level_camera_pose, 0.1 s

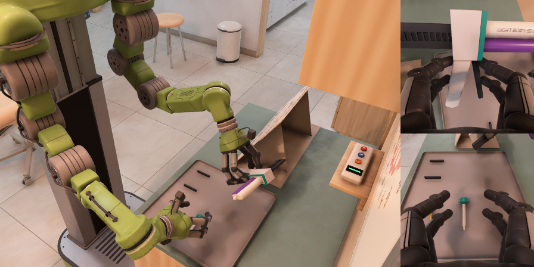R -13 766 603, 48 57 67, 83 -3 -56, 54, tips 19 -35 147, 18 35 146, -18 35 147, -18 -35 146. L 143 714 711, 37 80 -48, -72 -8 -69, 34, tips 18 22 145, 18 -27 147, -18 -36 147, -18 30 145. Base. Camera 1597, 0 61 79, 100 0 0
R497691401548557567583497444054t500500500i500500500m500500500r500500500 L536679428537580452428492431034t500500500i500500500m500500500r500500500 B500500500

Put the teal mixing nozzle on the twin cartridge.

R495694400546553571584500446055t500499500m500501500 L536678428537580452428492431019t501475489i500544478m500546481r500462485
